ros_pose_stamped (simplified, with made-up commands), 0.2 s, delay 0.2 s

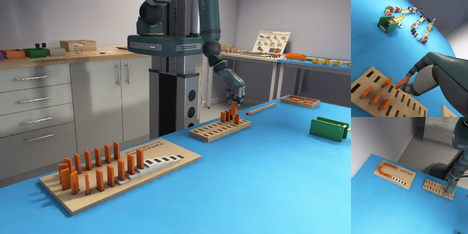R 70 485 114, -2 2 -100, 8 100 2, 8, tips 15 30 124, 16 64 125, 7 44 70. Base. Camera 1097 1077 433, -71 -63 -31, -67 75 2
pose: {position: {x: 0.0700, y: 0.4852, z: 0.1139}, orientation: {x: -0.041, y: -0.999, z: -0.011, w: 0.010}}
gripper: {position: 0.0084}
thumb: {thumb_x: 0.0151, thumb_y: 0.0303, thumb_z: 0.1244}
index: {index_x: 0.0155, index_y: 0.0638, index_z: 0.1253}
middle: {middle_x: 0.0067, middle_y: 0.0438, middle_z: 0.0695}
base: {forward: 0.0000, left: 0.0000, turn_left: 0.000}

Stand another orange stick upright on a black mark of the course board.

pose: {position: {x: 0.0703, y: 0.4990, z: 0.1478}, orientation: {x: -0.041, y: -0.999, z: -0.009, w: 0.010}}
gripper: {position: 0.0000}
thumb: {thumb_x: 0.0153, thumb_y: 0.0345, thumb_z: 0.1235}
index: {index_x: 0.0155, index_y: 0.0608, index_z: 0.1243}
middle: {middle_x: 0.0066, middle_y: 0.0437, middle_z: 0.0694}
base: {forward: -0.0002, left: 0.0000, turn_left: 0.000}
